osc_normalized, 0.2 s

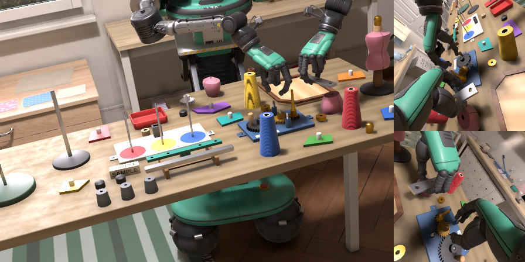R 613 113 114, -1 -1 -100, 67 74 -1, 31, tips 15 24 124, 24 69 125, 6 69 125, -10 40 66, -21 39 59. L 560 239 107, 0 0 -100, -50 86 0, 20, tips 14 -28 124, 24 -63 125, 6 -64 125, -10 -42 56, -22 -41 51. Camera 2001 -187 671, -91 4 -42, 11 98 -14

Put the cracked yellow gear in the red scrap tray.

[0.027, 0.039, -0.053, -0.005, -0.011, 0.034, 0.35, 0.000, 0.000, 0.000, 0.000, 0.000, 0.000, 0.000, 0.000, 0.000, 0.000, 0.000, 0.000, -0.002, 0.000, 0.007, 0.000, -0.001, 0.000, 0.000, 0.000, 0.000, 0.88, 0.000, 0.000, 0.000, 0.000, 0.000, 0.000, 0.000, 0.000, 0.000, 0.000, 0.000, 0.000, 0.000, 0.000, 0.000]
